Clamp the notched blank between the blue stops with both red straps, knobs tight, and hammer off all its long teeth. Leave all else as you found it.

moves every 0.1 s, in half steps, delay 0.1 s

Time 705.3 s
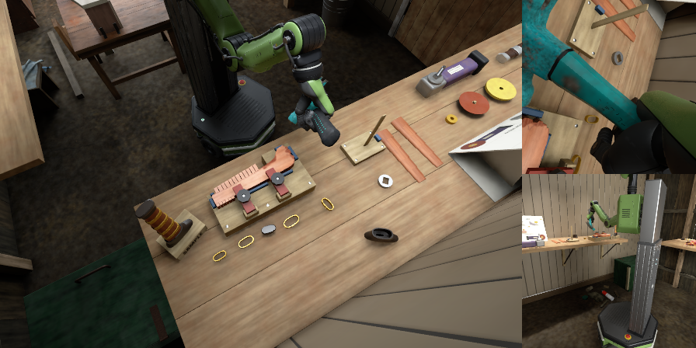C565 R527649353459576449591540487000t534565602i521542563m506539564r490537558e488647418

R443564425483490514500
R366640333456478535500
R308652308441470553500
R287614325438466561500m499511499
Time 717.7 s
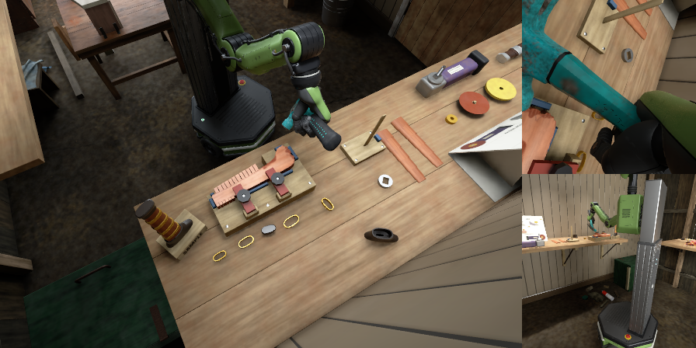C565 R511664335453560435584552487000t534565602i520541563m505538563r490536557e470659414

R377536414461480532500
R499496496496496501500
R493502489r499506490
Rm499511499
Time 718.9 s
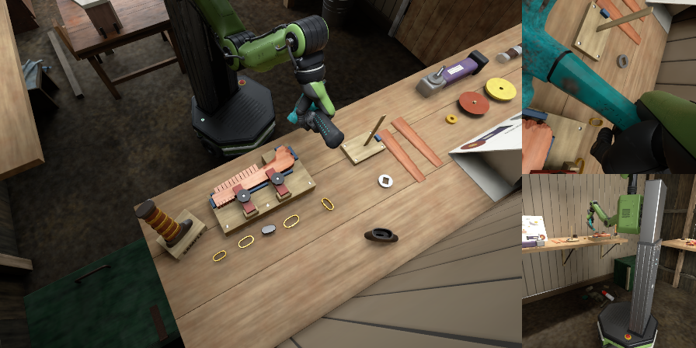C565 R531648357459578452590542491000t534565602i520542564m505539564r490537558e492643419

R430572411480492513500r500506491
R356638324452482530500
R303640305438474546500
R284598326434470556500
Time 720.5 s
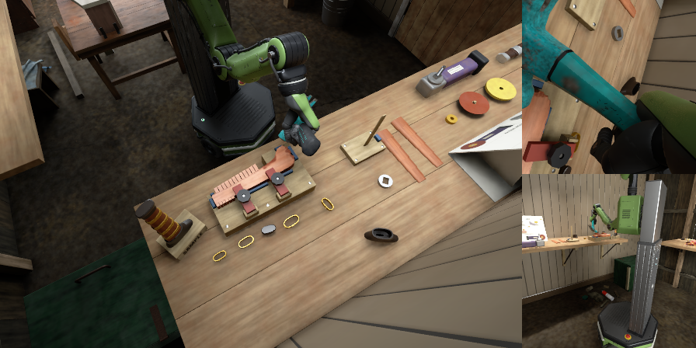C565 R523650351460575447592531475000t534565602i521542563m505539564r490537558e486651417

R521474527513506491500e521478508
R436574412488486528500e444532485
R365646329467470557500r500507492e381568471
R315666306456460572500e347580474
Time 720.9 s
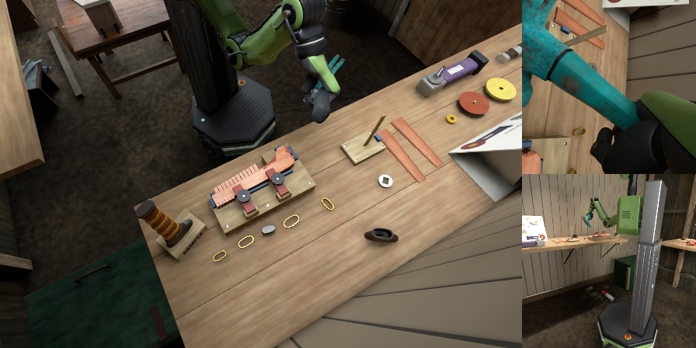C565 R520652348457572446590535476000t534565602i521541563m505539564r490537558e478656415

R299638318453458576500e344564483
R401556419476476539500e423526494
R501496496496496499500m500510498r499505488
R491502489r499506490
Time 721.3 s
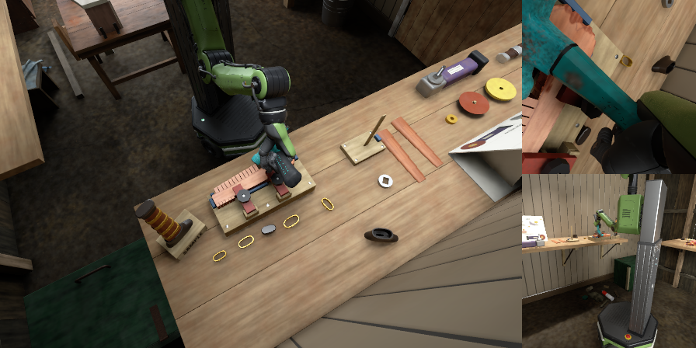C565 R501667328449550430582554479000t534565602i521542563m505539565r491537560e467661413

hold
R496502493r499506489
hold
R501498496499494502500
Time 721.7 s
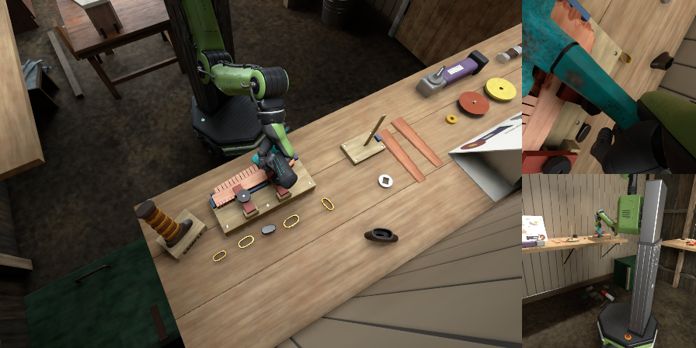C565 R500667327449551431582552477000t534565602i521542563m506539565r490537561e466661413

R546464534517506484500
R603420582535520465500
R639372629546528455500
R636352646549528460500
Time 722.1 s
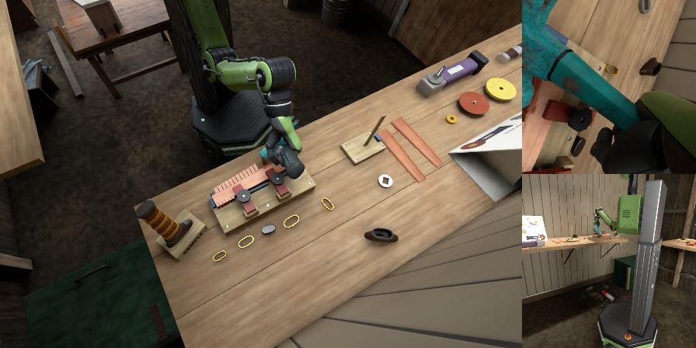C565 R512659338452569445587542476000t534565602i521542563m506539564r490537558e480651414

R589390603536518475500
R532458534517506491500
R452568430485484516500i500505495
R385652345455462541500
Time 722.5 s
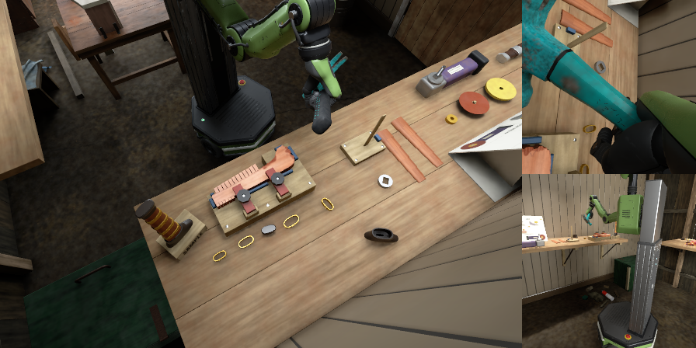C565 R525644354457582462590535474000t534565602i521541563m506539564r490537559e486644415

R319678315441452564500
R278652328442452577500
R383560424472476540500m499511499
R499496496496494501500
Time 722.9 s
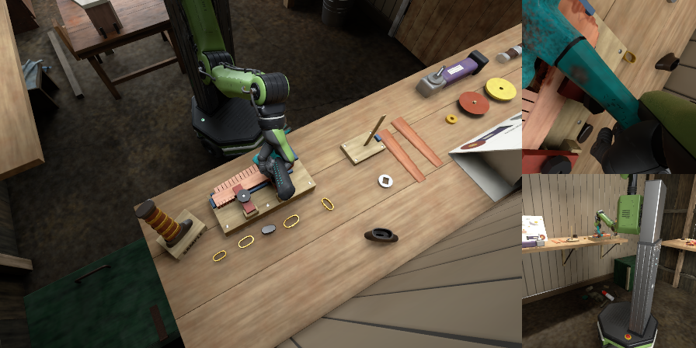C565 R501668327448553433582554480000t534565602i521542563m506539565r490537561e468659412

R491504489496496501500
hold
R493502494m500510498
hold
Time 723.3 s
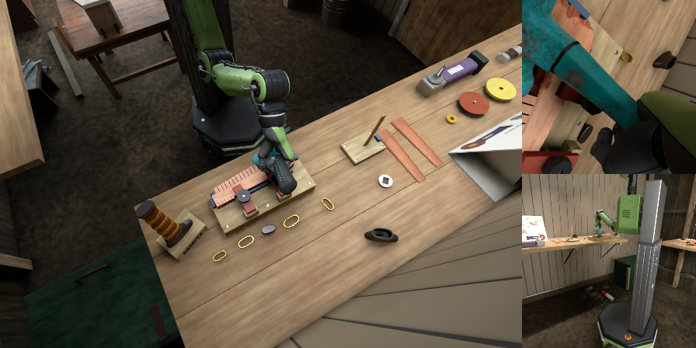C565 R500668326448553433582553478000t534565602i521542563m505539565r490537561e467659412

R498502493499492504500
R513494504502494499500
R534484518506496493500m499510497r500505488
R557464533504494487500r500506489
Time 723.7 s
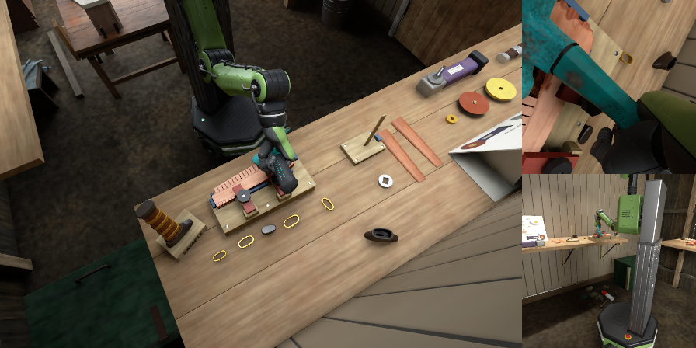C565 R500668327448554434582553479000t534565602i521542563m505539565r490537561e468659412

R571448548498490485500
R573436557484480485500
R565436556473474486500
R559444555467470486500
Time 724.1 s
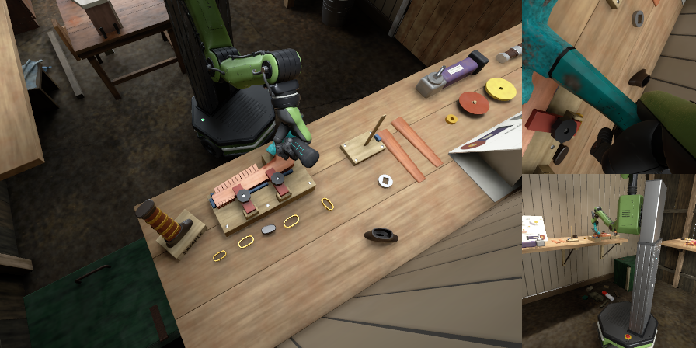C565 R514657336460553425589543483000t534565602i521542563m505539564r490537559e473663416

R559454555465470485500
R553468561463470483500m500511499
R545478567463470483500
R541492573466470482500
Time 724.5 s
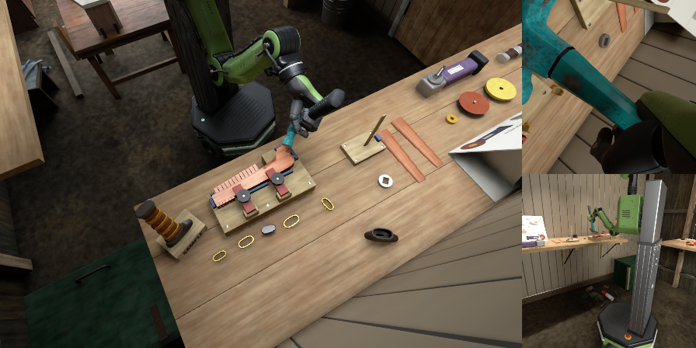C565 R526649347482531407595530492000t534565602i521541563m505539564r490537559e470675424

R541502575468470480500
R541510573468470480500
R539514566468472480500m500511499
R527542543479478486500
